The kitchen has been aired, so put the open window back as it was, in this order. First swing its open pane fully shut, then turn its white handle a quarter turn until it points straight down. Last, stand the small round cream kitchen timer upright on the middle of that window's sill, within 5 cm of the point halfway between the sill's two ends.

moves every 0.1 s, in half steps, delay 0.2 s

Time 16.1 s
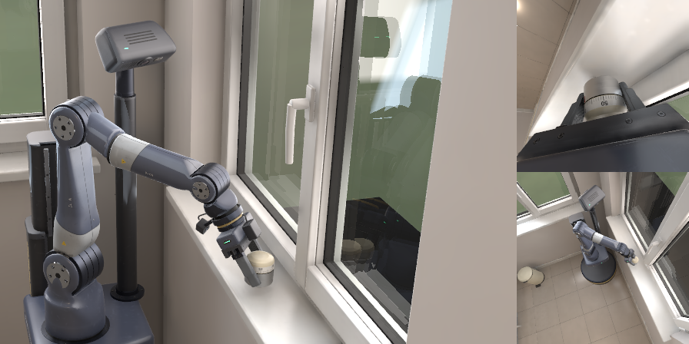C523 R514729650551585484530500595062e409660695

hold
R497498500
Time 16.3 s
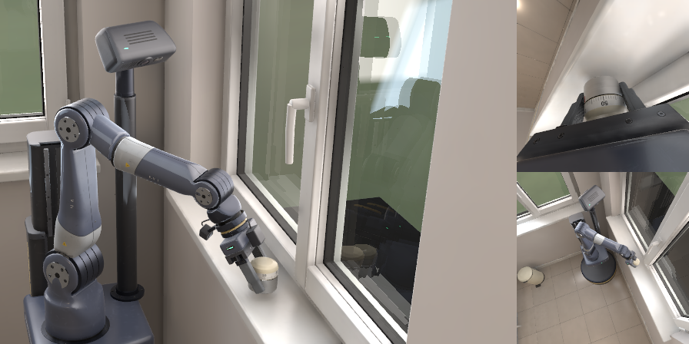C523 R516730647551585484530500595062e412660693

hold
hold
hold
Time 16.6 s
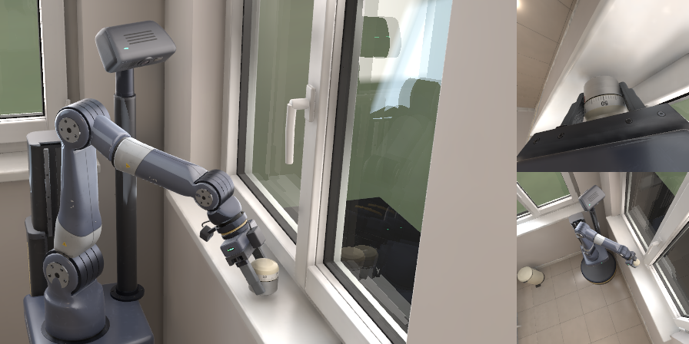C523 R516730647551585484530500595062e413660693

hold
R496498502
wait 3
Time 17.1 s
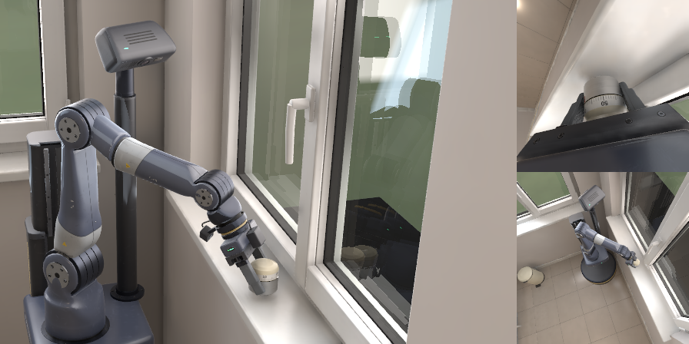C523 R516730647551585484530500595062e413660693

R498506499
R498516499
R498518499
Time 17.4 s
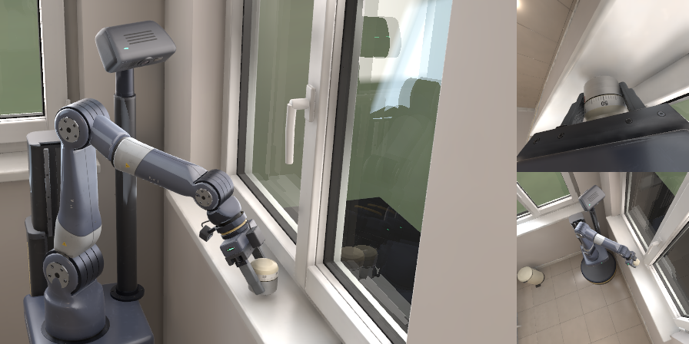C523 R516730647551585484530500595062e413660693

R497514500
hold
